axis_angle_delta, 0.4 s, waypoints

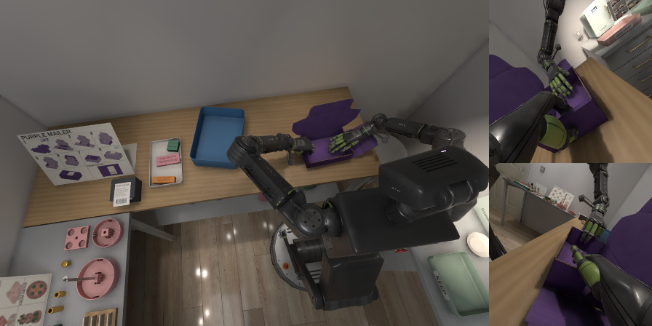R 440 -163 9, -22 25 -94, -2 96 26, 0, tips 54 105 74, 22 117 119, 4 122 122, -13 118 118, -38 117 92. L 437 52 47, 3 -25 -97, -9 96 -25, 11, tips 15 -36 123, 23 -62 124, 6 -62 123, -10 -42 59, -22 -40 54. Base. Camera -62 403 1130, 41 -3 -91, -14 -99 -3

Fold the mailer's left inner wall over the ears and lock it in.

right position: -0.4 -0.3 -1.0; rotation: -0.15 0.99 0.01 1.2; gripper: 0.0; thumb: 0.2 -0.1 0.1; index: 0.0 0.0 0.0; middle: 0.0 0.0 0.0; ring: 0.0 0.0 0.0; little: 0.0 0.0 0.0
left position: -0.2 -0.1 0.4; rotation: 0.99 0.15 -0.02 8.4; gripper: 0.0; thumb: 0.4 -3.0 -1.4; index: 0.0 0.9 -0.2; middle: -0.1 0.8 -0.3; ring: 0.0 0.0 -0.3; little: 0.1 -0.1 -0.2
base: 0.0 0.0 0.0
